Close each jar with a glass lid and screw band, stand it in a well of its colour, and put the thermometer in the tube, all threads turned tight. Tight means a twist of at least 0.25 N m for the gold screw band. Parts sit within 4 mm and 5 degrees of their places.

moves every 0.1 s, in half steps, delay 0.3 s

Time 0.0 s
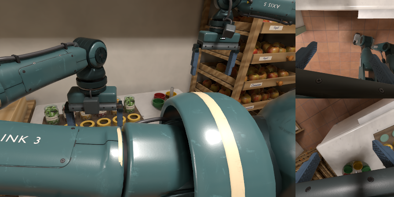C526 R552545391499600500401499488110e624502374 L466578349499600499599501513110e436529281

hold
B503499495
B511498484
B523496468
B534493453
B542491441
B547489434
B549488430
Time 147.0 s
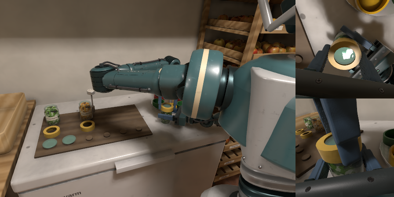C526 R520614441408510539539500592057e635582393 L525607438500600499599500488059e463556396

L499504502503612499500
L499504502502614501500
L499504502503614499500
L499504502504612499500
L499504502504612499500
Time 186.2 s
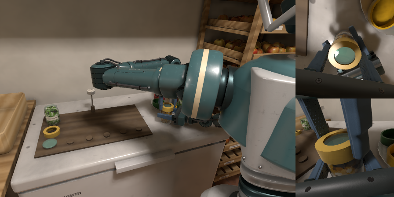C526 R520614443410510542542500591057e635585391 L526607439500600500596500529059e463553397

L498506499502614501500
L500506500502612501500
L500506500502612501500
L500506500502614501500
L500506500502614501500e496492499
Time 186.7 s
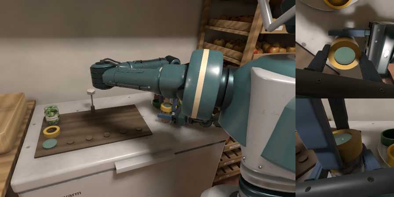C526 R520614443410510542542500591057e635585391 L526607439500600499573499432059e463553397

L500504500503614499500
L500504500503612499500
L500504500503614499500
L500504500503614499500
L500504500503612499500
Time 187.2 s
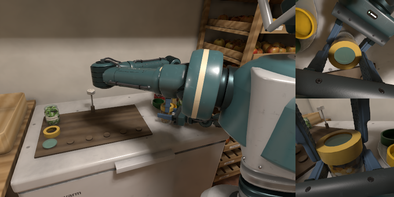C526 R520614443410510542542499591057e635585391 L526607438500600499479499402059e464553398

L500504500503612499500
L500504500503612497500
L500504500501598496500
L502502501501568498500
L501504496501554498500
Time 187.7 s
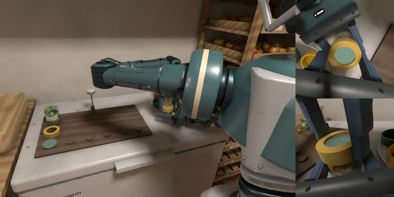C526 R520614443410511542542499591057e635585391 L526607438499600499405498467059e464553398

L500502494499552497500
L498502495498542499500
hold
L499502497498514499500
R505500491501492498504
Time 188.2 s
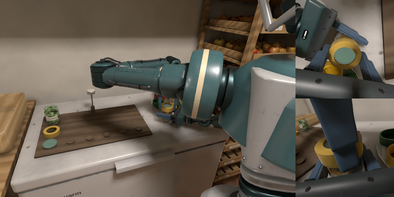C526 R520614444411510544544500590056e633588389 L526607439500600501402500518060e463552398

hold
hold
hold
hold
R505500491500492500512
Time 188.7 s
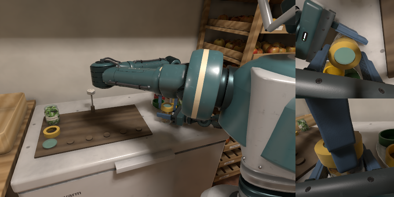C526 R520614444411510545545500589056e633588388 L526607439500600501402500520060e463552398

hold
L499502497
hold
R499498496500498500540 L501494498
R499498497 L501478498
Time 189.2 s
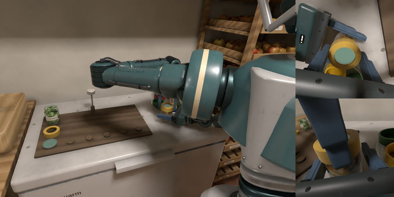C526 R520615443410510543543500590068e634586390 L526607439500600501403500525060e463552397

L499450502500500500500
L499424502
L502414511
L509418529500502500500
R500502500 L517438553500504500500
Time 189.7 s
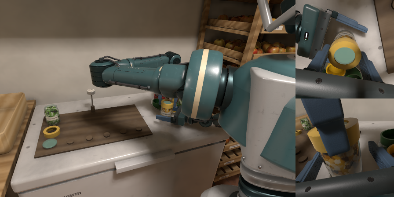C526 R520614443410510541542500591099e635585391 L525600438500600500403500525060e463551397

L526464577500504500500e552520568
L530486589500506500500e550504562
L528502593502506501500e548492555
L524522576502506501500e535492538
L515544548e517500517
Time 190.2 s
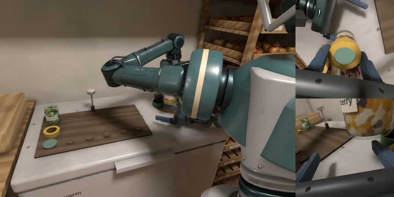C526 R520614443410510541542500591108e635584391 L530585452500600499404501528060e471555409

L506550524
L501544509
L502528501
L500510500
hold
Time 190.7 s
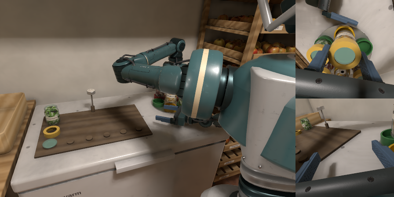C526 R520614443410510541542500591108e635584391 L534593466500600499405500531060e479555418

hold
hold
L500512500
L502524501
L502530501
L503530499
